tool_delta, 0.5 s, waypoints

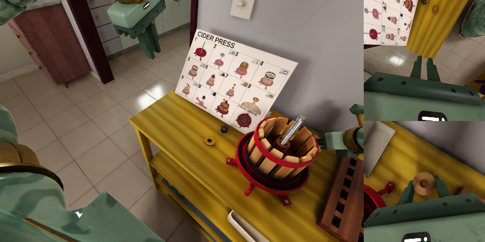R 460 486 327, -4 86 51, 100 1 5, 49. L -71 201 407, 14 97 21, -52 25 -81, 15. Base. Camera 1331, 0 75 66, 100 0 0

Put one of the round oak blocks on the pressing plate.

R543427326519498466490 L500500500 B500500500
